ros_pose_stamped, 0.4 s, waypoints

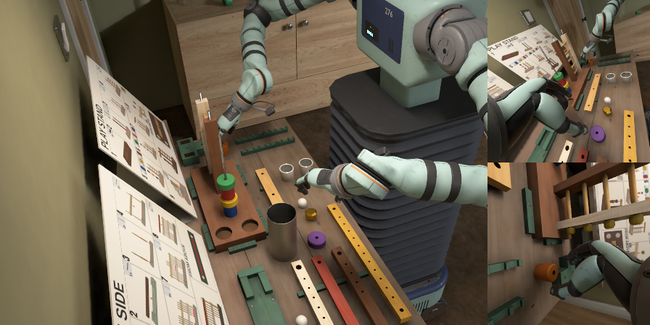R 492 -146 68, 22 -39 -89, 87 49 0, 55, tips 13 6 104, 18 73 105, 3 73 105. L 377 297 189, -16 -32 -93, -71 69 -11, 57, tips 12 -4 105, 18 -74 106, 3 -74 105. Base. Camera 691 941 882, -18 -75 -64, -95 30 -9
right_pose: {position: {x: 0.4922, y: -0.1464, z: 0.0681}, orientation: {x: 0.490, y: 0.840, z: -0.116, w: 0.201}}
right_gripper: {position: 0.0545}
right_thumb: {thumb_x: 0.0130, thumb_y: 0.0058, thumb_z: 0.1041}
right_index: {index_x: 0.0182, index_y: 0.0731, index_z: 0.1049}
right_middle: {middle_x: 0.0034, middle_y: 0.0728, middle_z: 0.1049}
left_pose: {position: {x: 0.3771, y: 0.2974, z: 0.1889}, orientation: {x: 0.373, y: -0.910, z: 0.117, w: 0.138}}
left_gripper: {position: 0.0572}
left_thumb: {thumb_x: 0.0124, thumb_y: -0.0040, thumb_z: 0.1047}
left_index: {index_x: 0.0179, index_y: -0.0740, index_z: 0.1058}
left_middle: {middle_x: 0.0029, middle_y: -0.0737, middle_z: 0.1050}
base: {forward: 0.0000, left: 0.0000, turn_left: 0.000}

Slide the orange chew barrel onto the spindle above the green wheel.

right_pose: {position: {x: 0.4930, y: -0.1483, z: 0.0676}, orientation: {x: 0.490, y: 0.840, z: -0.116, w: 0.201}}
right_gripper: {position: 0.0543}
right_thumb: {thumb_x: 0.0130, thumb_y: 0.0059, thumb_z: 0.1041}
right_index: {index_x: 0.0182, index_y: 0.0732, index_z: 0.1049}
right_middle: {middle_x: 0.0034, middle_y: 0.0726, middle_z: 0.1049}
left_pose: {position: {x: 0.2916, y: 0.3310, z: 0.2020}, orientation: {x: 0.503, y: -0.845, z: 0.176, w: 0.050}}
left_gripper: {position: 0.0576}
left_thumb: {thumb_x: 0.0125, thumb_y: -0.0038, thumb_z: 0.1047}
left_index: {index_x: 0.0179, index_y: -0.0735, index_z: 0.1058}
left_middle: {middle_x: 0.0029, middle_y: -0.0738, middle_z: 0.1050}
base: {forward: 0.0001, left: 0.0000, turn_left: 0.000}
